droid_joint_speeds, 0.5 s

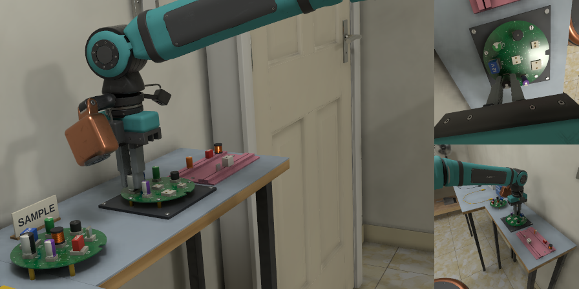R joints -9 8 98 0 74 -76, 720 103 44, 0 0 -100, -100 8 0, 16. Camera 151 875 342, 44 -86 -25, -89 -44 -7

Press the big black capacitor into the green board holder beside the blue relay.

[0.00, 0.00, -0.01, 0.00, 0.01, 0.00, 1.00]
